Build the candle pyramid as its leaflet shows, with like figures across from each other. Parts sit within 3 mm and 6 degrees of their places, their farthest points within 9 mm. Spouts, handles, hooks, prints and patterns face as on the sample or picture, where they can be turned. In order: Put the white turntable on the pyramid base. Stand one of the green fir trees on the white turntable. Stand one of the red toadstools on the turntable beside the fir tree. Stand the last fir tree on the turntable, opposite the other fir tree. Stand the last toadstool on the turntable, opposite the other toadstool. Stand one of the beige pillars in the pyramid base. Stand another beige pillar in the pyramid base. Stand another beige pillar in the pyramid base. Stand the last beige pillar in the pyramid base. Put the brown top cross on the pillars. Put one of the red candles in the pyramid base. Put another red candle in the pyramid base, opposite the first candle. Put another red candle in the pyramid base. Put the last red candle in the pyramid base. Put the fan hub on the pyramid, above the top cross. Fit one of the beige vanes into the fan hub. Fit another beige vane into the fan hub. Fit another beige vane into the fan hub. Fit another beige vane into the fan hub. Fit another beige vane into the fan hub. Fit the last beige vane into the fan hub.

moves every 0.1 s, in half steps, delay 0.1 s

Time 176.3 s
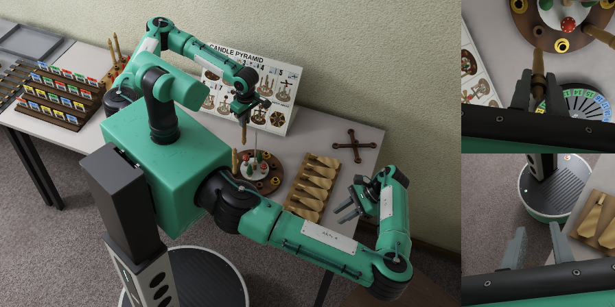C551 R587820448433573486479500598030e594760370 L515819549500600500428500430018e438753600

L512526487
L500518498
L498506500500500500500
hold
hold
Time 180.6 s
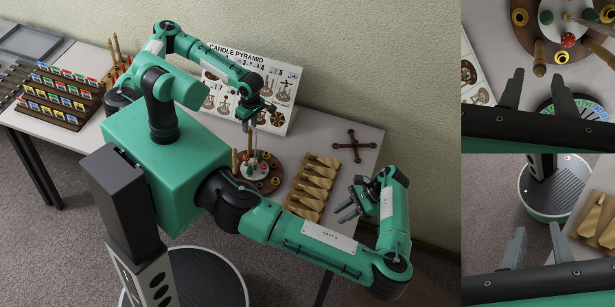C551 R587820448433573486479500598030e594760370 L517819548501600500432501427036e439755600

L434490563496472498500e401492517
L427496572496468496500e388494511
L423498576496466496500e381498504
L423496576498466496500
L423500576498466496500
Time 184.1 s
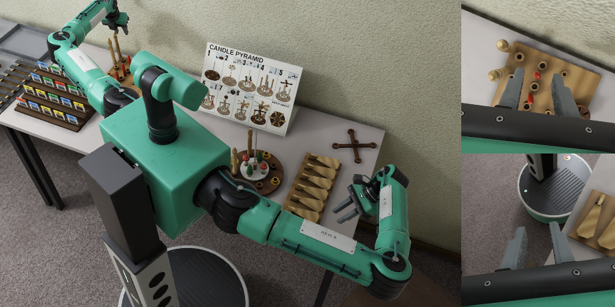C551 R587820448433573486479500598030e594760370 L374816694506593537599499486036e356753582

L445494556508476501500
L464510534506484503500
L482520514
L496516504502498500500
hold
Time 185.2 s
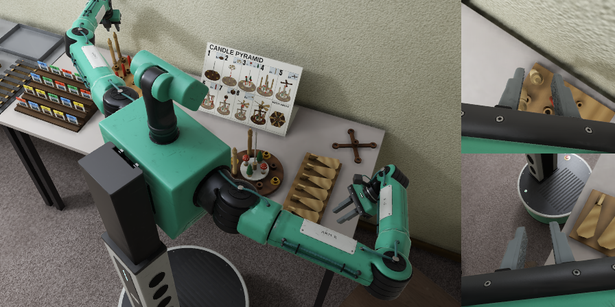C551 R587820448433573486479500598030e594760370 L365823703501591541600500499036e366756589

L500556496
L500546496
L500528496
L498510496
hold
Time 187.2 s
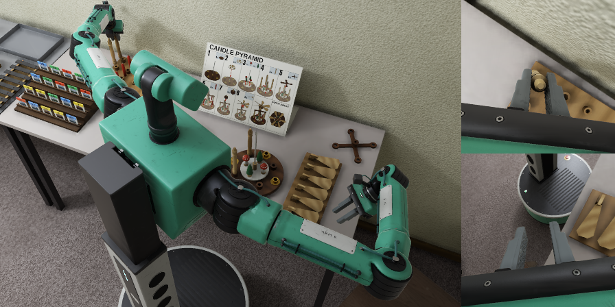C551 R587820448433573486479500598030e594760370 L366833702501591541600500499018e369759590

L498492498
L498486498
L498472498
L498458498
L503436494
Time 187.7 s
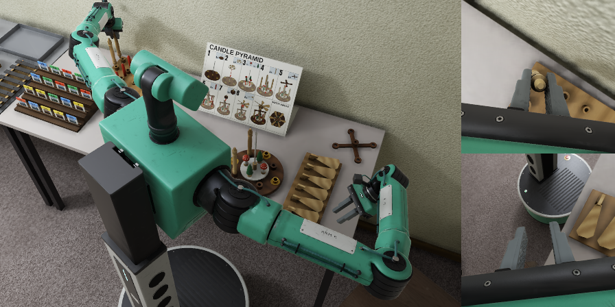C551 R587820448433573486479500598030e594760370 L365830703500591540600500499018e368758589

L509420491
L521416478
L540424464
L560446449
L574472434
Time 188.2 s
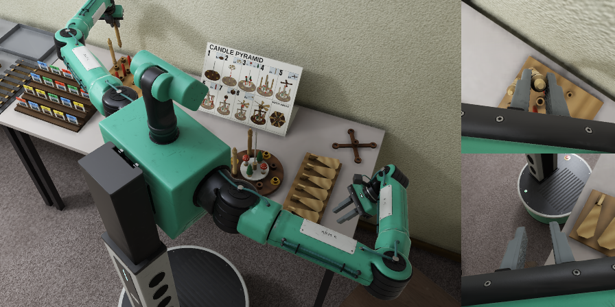C551 R587820448433573486479500598030e594760370 L374810696500591541600500499018e356752582

L583490429
L585498425
L585502425
L585502425
L587502426
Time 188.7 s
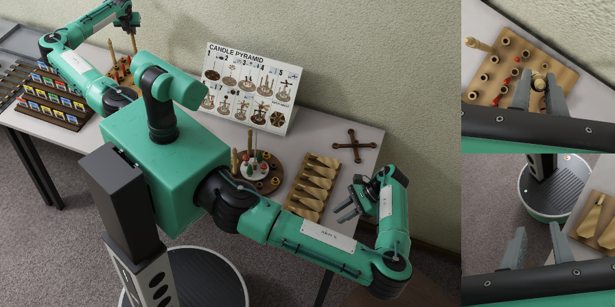C551 R587820448433573486479500598030e594760370 L393809679500591541600500499018e348751575

L585502425
L585502425
L585502427
L585502427
L585502425
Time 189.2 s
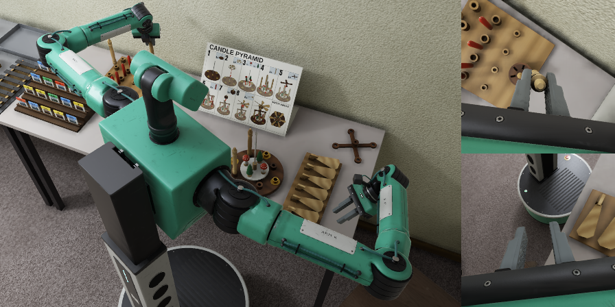C551 R587820448433573486479500598030e594760370 L419809657500591541600500499018e348751575

L585500427
L585500427
L583500427
Re504500502 L583500427e542500533
L585500427e548498540
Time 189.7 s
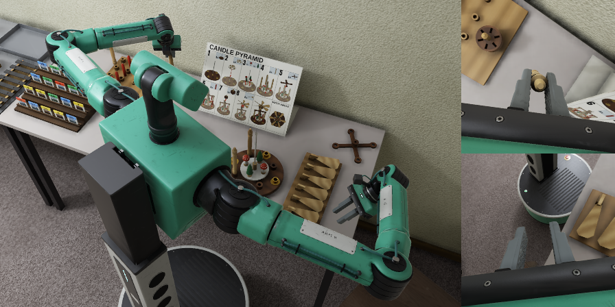C551 R587820448433573486479500598030e594760370 L442810638500591541600500499018e355752581

L578498433e552498540
L547500455e535500526
hold
L498500498
L496500500
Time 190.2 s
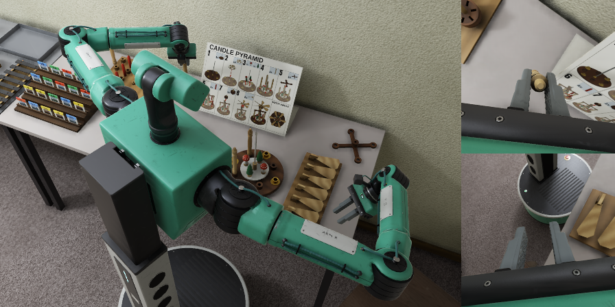C551 R587820448433573486479500598030e594760370 L453810628500591541600500499018e362752586

hold
hold
L498498500
L498500502
hold
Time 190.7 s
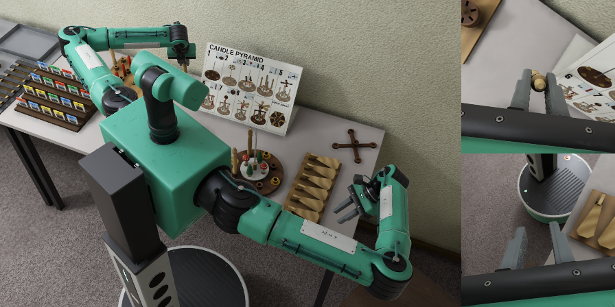C551 R587820448433573486479500598030e594760370 L453810629500591541600500499018e362752586

hold
L498498498
hold
L518498482
L552498454
L576500432
L585500425e580498543
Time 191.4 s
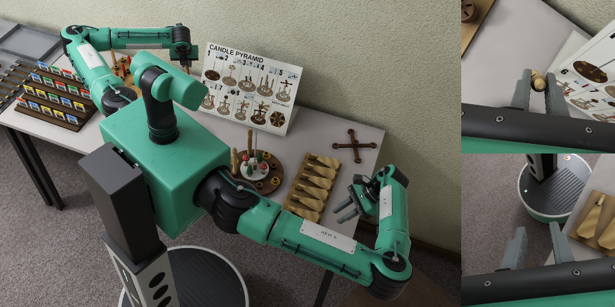C551 R587820448433573486479500598030e594760370 L460810623500591541600500499018e369752591

L585500425e588494542
L583498427
L583500427
L583500427
L583500427
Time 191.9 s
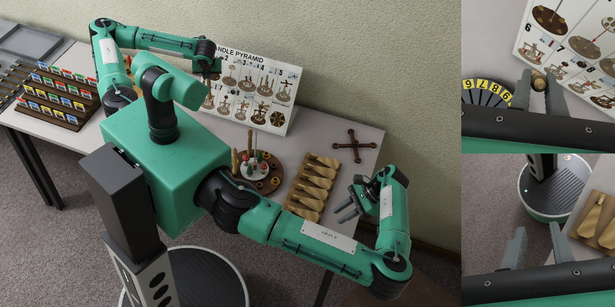C551 R587820448433573486479500598030e594760370 L480811605500591541600500499018e389752599

L583500427e615502517
L583500427e615498511
L583500429
L581500427
L581502427
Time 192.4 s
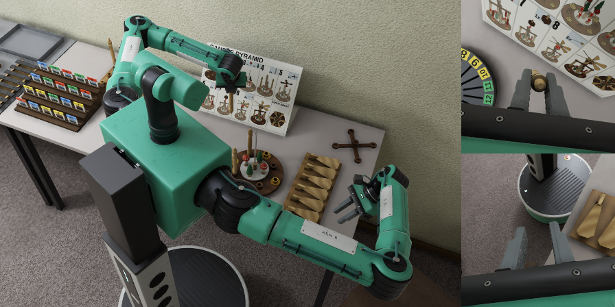C551 R587820448433573486479500598030e594760370 L506811584500591541600500499018e426753602

L581500427e613504483
L579500427e609502476
L577500424e606504470
L574500420e603508464
L570498416e604492456
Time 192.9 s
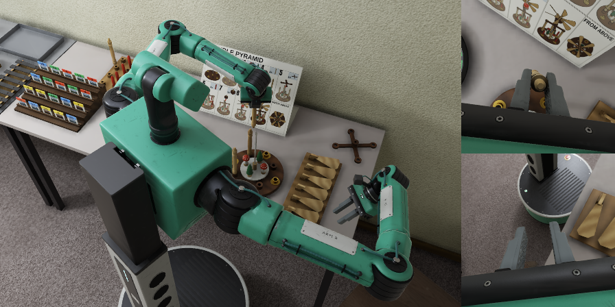C551 R587820448433573486479500598030e594759370 L528812564500591541600500499018e456755595

Re502506504 L562500413e602476453
L549502407e593482448
L533502403e581496447
Re502500504 L518510414e566486453
L508530434498500500500e549496463
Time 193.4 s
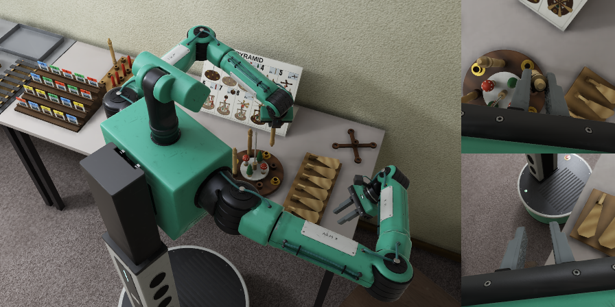C551 R587820448433573486479500598030e594760370 L542812539500591541600500499018e479750581

L503546460e529514477
L500548484
L498534498
L496516500
hold
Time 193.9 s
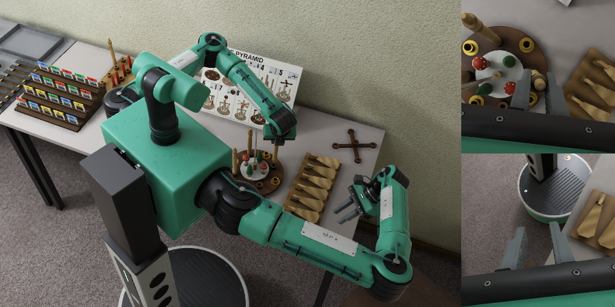C551 R587820448433573486479500598030e594761370 L543823532500591541600500499018e483754578

hold
hold
hold
hold
L496496502
hold
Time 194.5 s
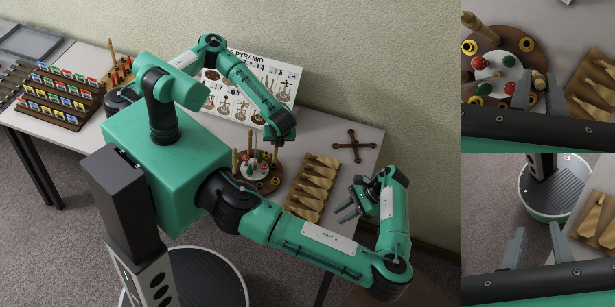C551 R587820448433573486479500598030e594761370 L543823532500591541600500499018e483754578

L496498502
hold
hold
L496506498
L496512498502500500500
L498516500
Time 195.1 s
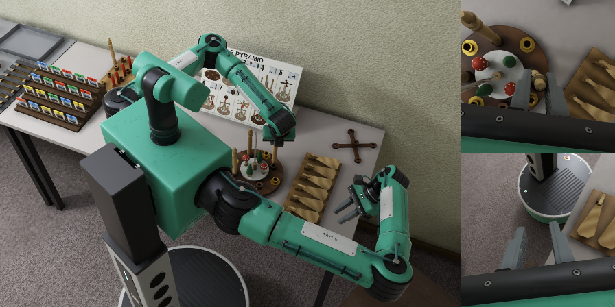C551 R587820448433573486479500598030e594761370 L543824531500591541600501499018e483755578

L498516500
L496516500
L496516500
L498518500
L496520500
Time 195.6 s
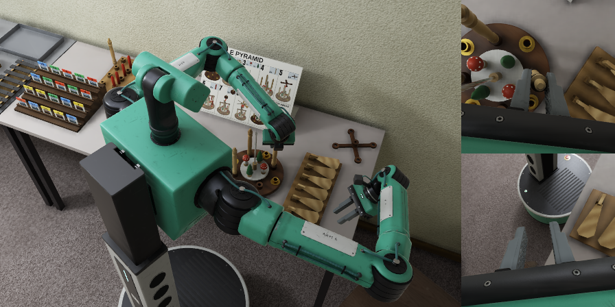C551 R587820448433573486479500598030e594761370 L543828532500591542600500499018e483757577

L496526500
L496528502498500500500
L496514502
L496504502
L496502502
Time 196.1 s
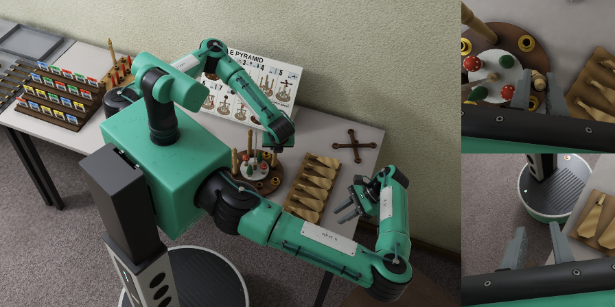C551 R587820448433573486479500598030e594761370 L543831531500591542600500499018e484759577

hold
hold
L496498500500500500500
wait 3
L498498500500500500514
hold
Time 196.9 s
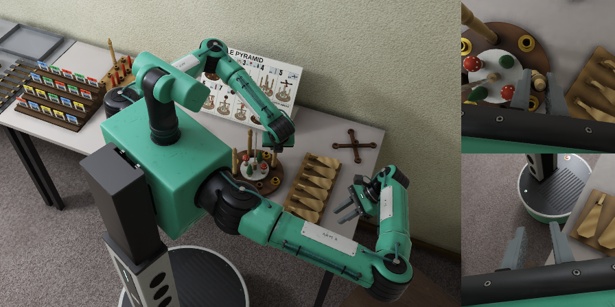C551 R587820448433573486479500598030e594761370 L543831531500591542600500499018e483759577

hold
hold
hold
L496482500
L496462500
L494436503
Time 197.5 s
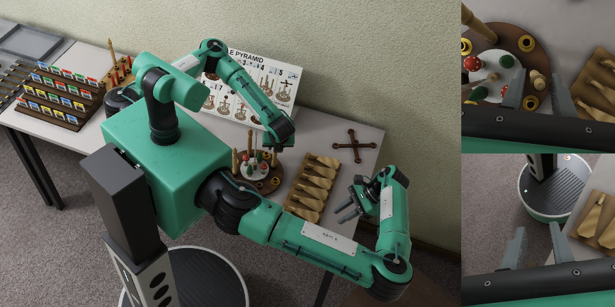C551 R587820448433573486479500598030e594761370 L543828531500591542600500499032e483757577

L489418509
Re502504504 L475422521e473454523
L455444537498500500504e456462533
L437470553e434480547
L422490565496500500500e415494553
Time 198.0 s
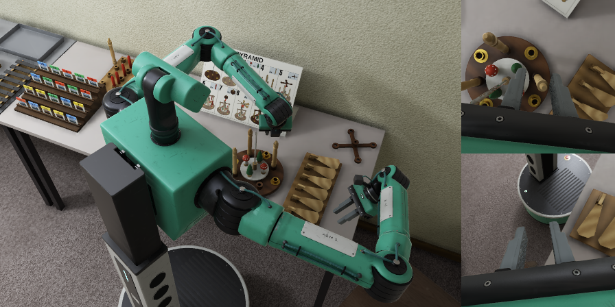C551 R587820448433573486479500598030e594761370 L538812536501591541600500499036e477748583

Re502500504 L415500571e401498555
L415500573498500502500e398500551
L415500571498500502500e390498546
L415504571e389500537
L415500571498500500500e382500531
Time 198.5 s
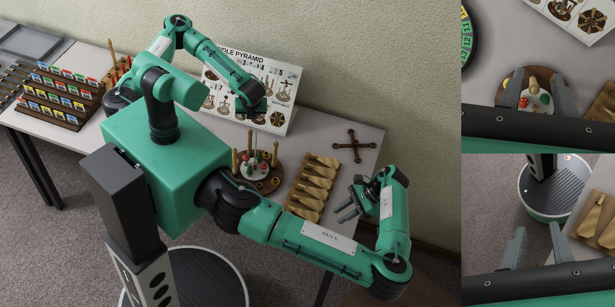C551 R587820448433573486479500598030e594761370 L516811554501592539600500499036e450747597

L415500571496498500500e379498522
L413504571e378502514
L415500571498500502500e377504506
L415500571498500502500e375502498
L415502573498500500500e375504488
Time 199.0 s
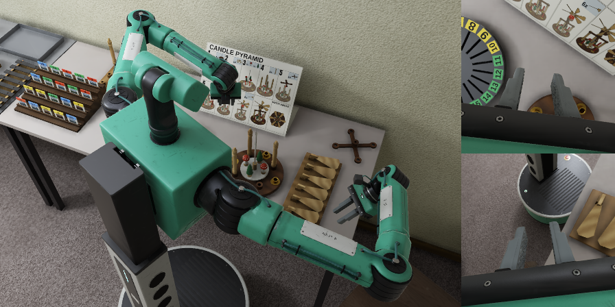C551 R587820448433573486479500598030e594761370 L492812576500593536600500499036e409747602

L417500573498500500500e378506480
L415500571496500500500e383508470
L415500571e385508465
L415500571498500500500e392510459
L417500571498500500500e405506455
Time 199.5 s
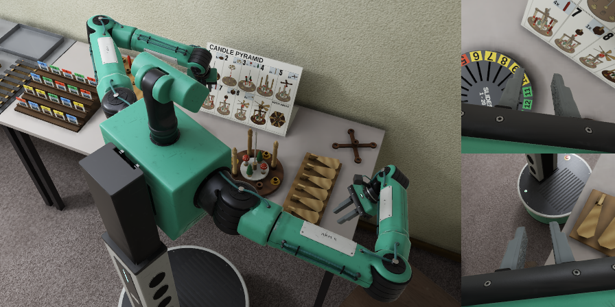C551 R587820448433573486479500598030e594761370 L470813595501594533600500499036e376749594

L420502567498500502500
L444500546
hold
L498498502
hold
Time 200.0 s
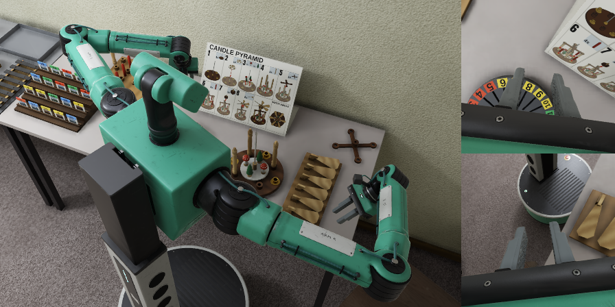C551 R587820448433573486479500598030e594762370 L456813607500595532600500498036e363751587

hold
hold
L498498496
hold
hold
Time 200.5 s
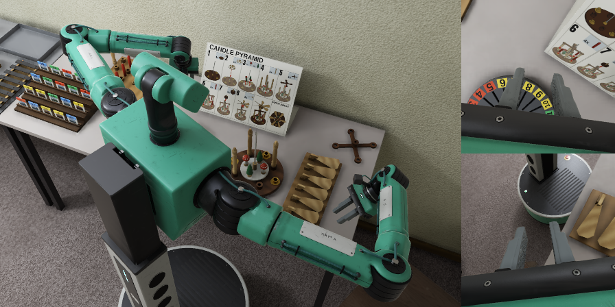C551 R587820448433573486479500598030e594762370 L456813607500595532600500499036e363751587

hold
L465500528498498500500
L431500558
L413502571496500498500
L413502571
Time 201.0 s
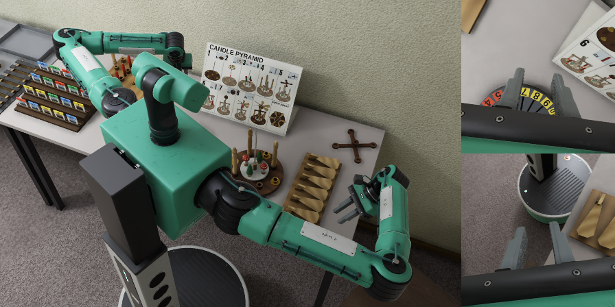C551 R587820448433573486479500598030e594762370 L445813617501595530600500499036e354752580

L415500571498500500500
L417500571498500502500
L417500571
L418500569498500500500
L416500569
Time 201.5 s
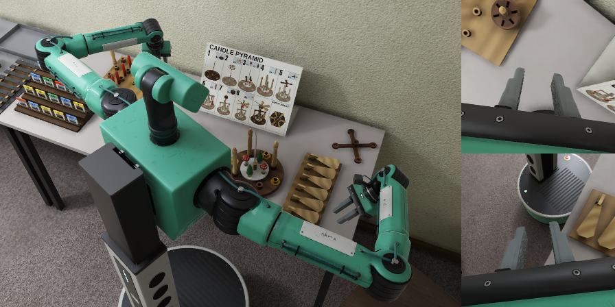C551 R587820448433573486479500598030e594762370 L425814635501596528600500499036e345754572

L416500569498500500500
L418500569
L418500569498498502500
L418500569
L418500569498500500500
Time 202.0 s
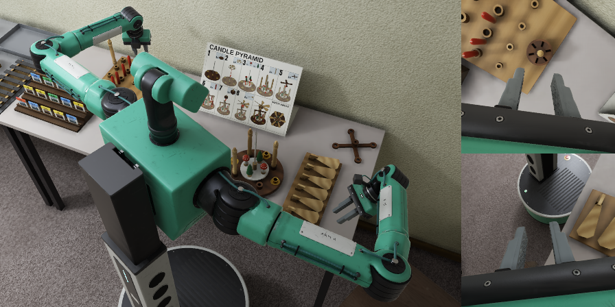C551 R587820448433573486479500598030e594762370 L400815656500597525600500499036e342753569

L418500569
L418500569498500502500
L418500569498500502500
L418498569
L418498569500500500500
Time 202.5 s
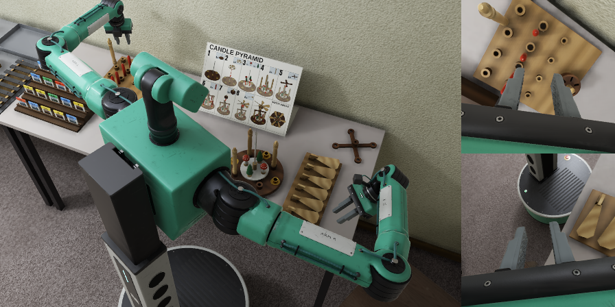C551 R587820448433573486479500598030e594762370 L380815673501597522600500499036e346753573

L420500567498500502500e553494546
Re504494504 L431500558e561492549
L444502548e557496545
L466512530e544504533
L485520510e528506519
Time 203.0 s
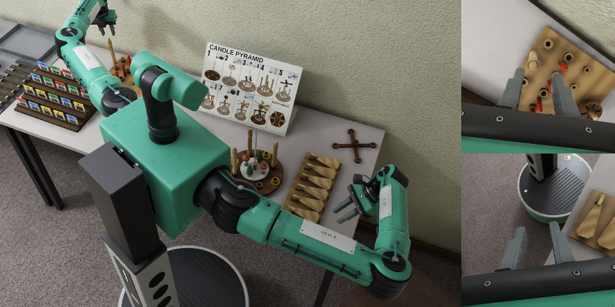C551 R587820448433573486479500598030e594761370 L361817690501598521600500499036e361752585

L496514502e513504512
L498502498500498500500e507500507
hold
L502496496
L502500496
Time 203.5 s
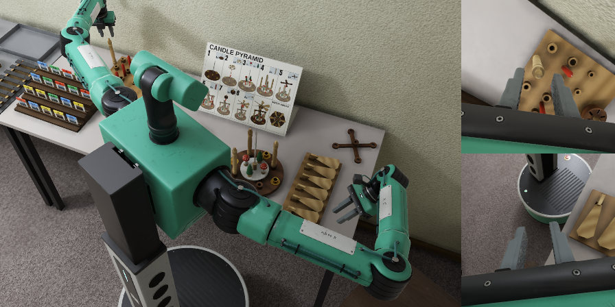C551 R587820448433573486479500598030e594761370 L361819690500598521600500499036e362753586

L502516496
L502534496
L502548498
L500552498
L498540496
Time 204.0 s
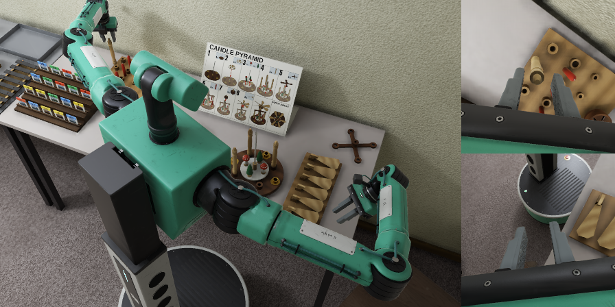C551 R587820448433573486479500598030e594761370 L361828690500598521600500499036e364754587

L498524496
L500508496
hold
hold
L500498498500500500464
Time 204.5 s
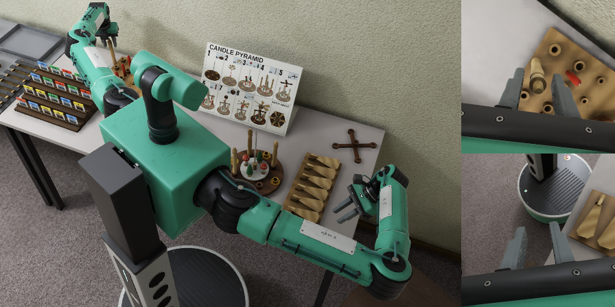C551 R587820448433573486479500598030e594761370 L361833690500598521600500499036e366757588

hold
hold
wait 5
L500494496
hold
L500496496
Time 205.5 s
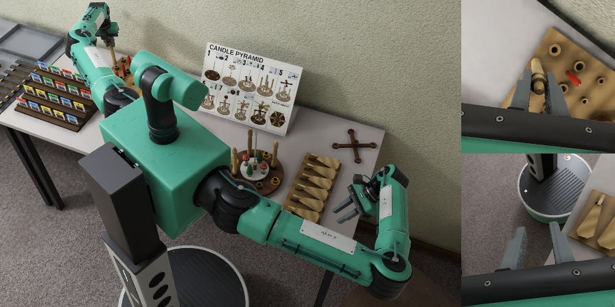C551 R587820448433573486479500598030e594761370 L361833690500598520600500499018e366757588

hold
hold
L500492498
L498484498502502500500
L498470498
L500456496500500500500
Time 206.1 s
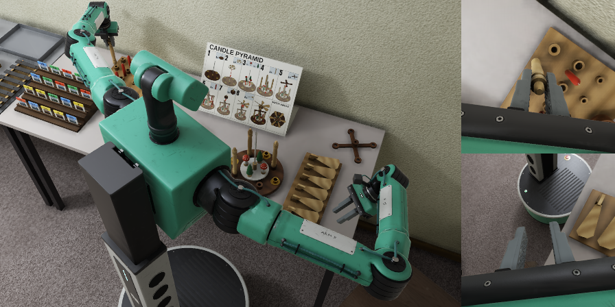C551 R587820448433573486479500598030e594761370 L361832690500598521600500499018e365756588

L503436494
L507420491
L523414478
L537420462500502500500
L555440444
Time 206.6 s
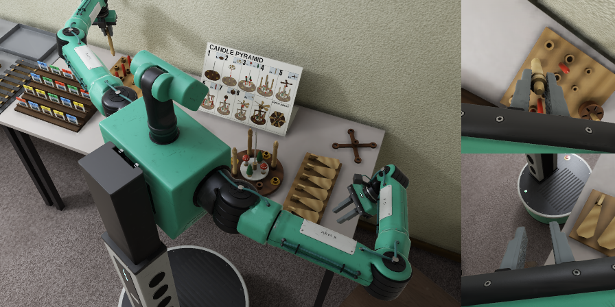C551 R587820448433573486479500598030e594761370 L363815688500598521600500499018e359752584

L571462430500504500500
L577478424e458510461
L581486423498504498500e465514468
Re498506502 L582488421498504498500e475514473
L582488421498504498500
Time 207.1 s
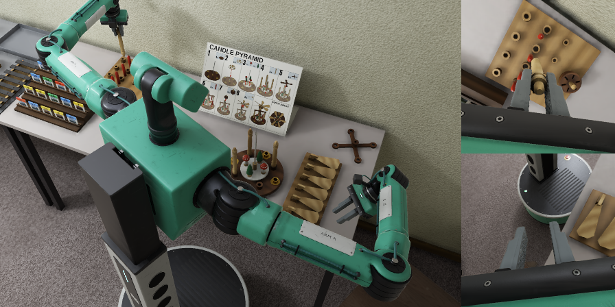C551 R587820448433573486479500598030e594762370 L381805671500598521600501496018e346753573

L582490421498504498500
L580494421498504500500
L582490421
L582490421498504500500
L580492419
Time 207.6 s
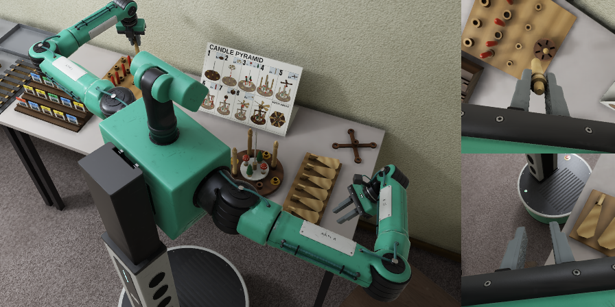C551 R587820448433573486479500598030e594762370 L405802648501598522600501493018e341754568

L580492419498504498500
L578490418498504498500
L578490418498504500500
L578490418498504500500
L578492418498504500500
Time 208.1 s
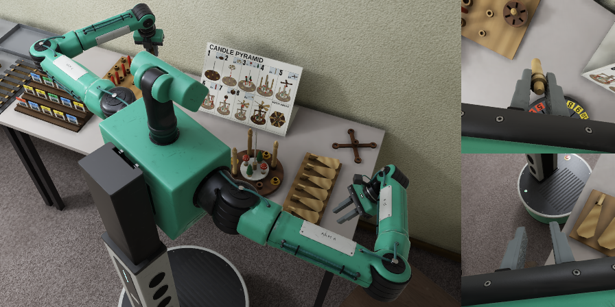C551 R587820448433573486479500598030e594762370 L426800627502598522599501490018e344753571

L576492418498504500500
L574490418498504500500
L572488418498504498500
L567490421
L540494450
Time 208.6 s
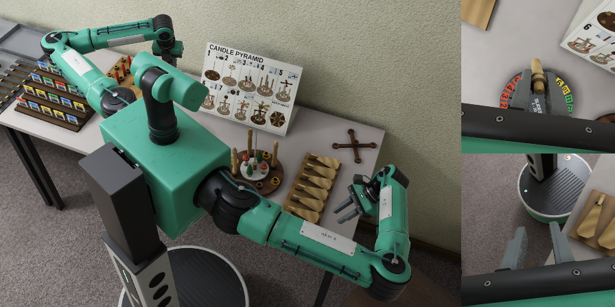C551 R587820448433573486479500598030e594762370 L444797607503598521599500487018e351751578

L512498481500502500500
L498498498
hold
L498498500
hold
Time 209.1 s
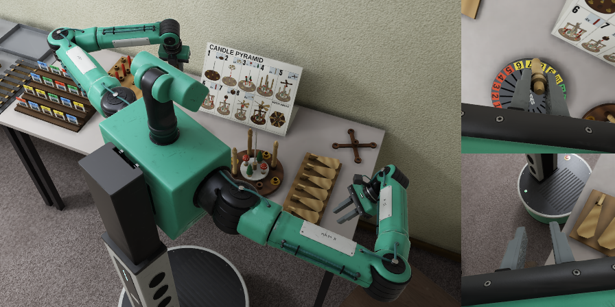C551 R587820448433573486479500598030e594762370 L449797601503598521599500485018e355750581

L500500500
hold
hold
L498498500
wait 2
L528494463
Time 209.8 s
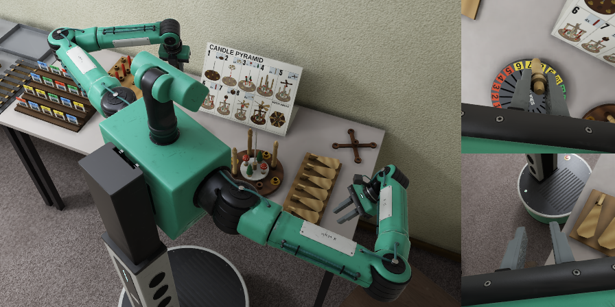C551 R587820448433573486479500598030e594762370 L450797602503598521599500485018e355750581

L557490428500502500500
L570488414500504500500
L570490414498504500500
L570490414e597478549
L568488413500504500500e607474547
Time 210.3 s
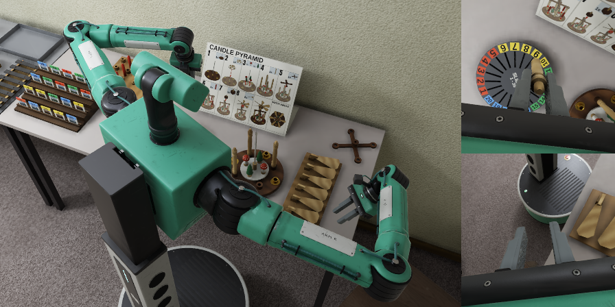C551 R587820448433573486479500598030e594762370 L463795585503598521599500483018e370748591

L568488413
L570488416498504500500
L570488416
L570490416500504498500
L568490415500504498500e634476505
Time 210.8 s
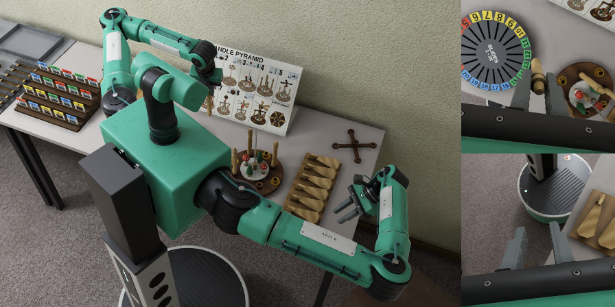C551 R587820448433573486479500598030e594762370 L482792562503598520598501481018e402743601

L568488415
L568488415498504500500
L568490415
L568490415500504500500
L568490417500504498500
